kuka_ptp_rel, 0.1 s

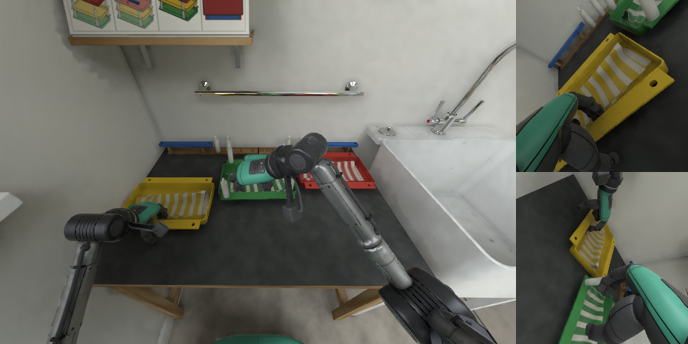R joints 41 15 -34 117 40 -85 -41, 493 13 146, 43 -4 -90, 11 99 1, 51, tips 15 14 125, 23 79 125, 7 80 125, -10 40 66, -21 39 60. L joints -3 13 10 129 11 -80 -4, 435 309 22, 0 14 -99, -100 1 0, 55, tips 15 -11 125, 23 -82 125, 6 -82 125, -10 -41 66, -22 -39 60. Torso joints 199. Base. Head 0 33. Camera 168 0 510, 73 0 -69, 0 -100 0

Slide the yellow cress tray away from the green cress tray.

R: PTP_REL {A1 0.05, A2 -0.04, A3 0.01, A4 -0.22, A5 0.05, A6 0.07, A7 -0.09}
R: GRIP(51.1)
L: PTP_REL {A1 0.15, A2 0.02, A3 -0.06, A4 -0.19, A5 -0.02, A6 -0.01, A7 0.00}
L: GRIP(54.2)
L: SET_index({index_x 1.0, index_y -1.6, index_z 0.0})
SET_base({forward -1.7, left 0.0, turn_left 0.00})
